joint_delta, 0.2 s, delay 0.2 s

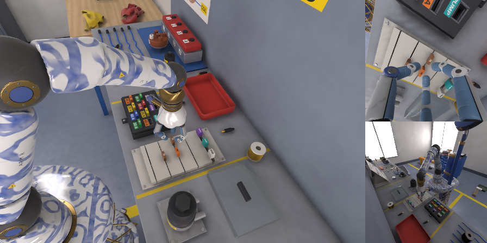R joints -23 21 10 104 -5 56 21, 436 230 87, 1 0 -100, 97 25 1, 28, tips 0 -22 147, 19 11 146, -19 11 147. Torso joints 477. Camera 384 -188 677, 13 62 -77, 99 -14 5

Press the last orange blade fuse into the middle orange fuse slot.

R538511487509501482454499t500500500i500500500m500500500
